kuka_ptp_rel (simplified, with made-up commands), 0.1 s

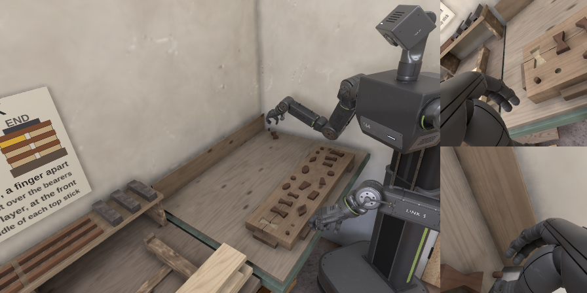R joints -10 25 65 97 9 -69 -21, 212 -721 129, -26 -34 -90, 71 -70 6, 28, tips 13 19 105, 20 60 105, 5 59 106, -9 34 55, -18 33 50. L joints 35 60 -53 123 49 -55 23, 459 175 155, 4 -3 -100, -82 57 -5, 50, tips 13 -8 104, 20 -70 105, 6 -71 106, -8 -34 55, -18 -33 50. Torso joints 800. Base. Camera 884 708 837, -18 -86 -47, -96 27 -11

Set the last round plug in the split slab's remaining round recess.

R: PTP_REL {A1 0.39, A2 2.09, A3 0.24, A4 -5.46, A5 1.13, A6 3.26, A7 -1.31}
R: GRIP(27.4)
L: GRIP(49.6)
